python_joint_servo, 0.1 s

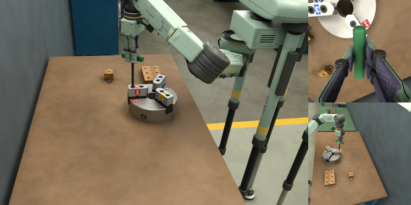R joints -56 108 60 106 63 112 155, 633 -2 1066, 0 0 -100, 56 83 0, 17. Torso joints 618. Base. Camera 745 1013 1544, -16 -82 -55, -99 16 5
arm.servo_j([-0.983, 1.887, 1.056, 1.842, 1.096, 1.953, 2.703])
arm.gripper.move(0.017)
torso.move(0.618)
base.move(0.000, 0.000, 0.000)

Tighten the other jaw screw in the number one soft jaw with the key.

arm.servo_j([-1.015, 1.952, 1.096, 1.831, 1.052, 1.895, 2.333])
arm.gripper.move(0.000)
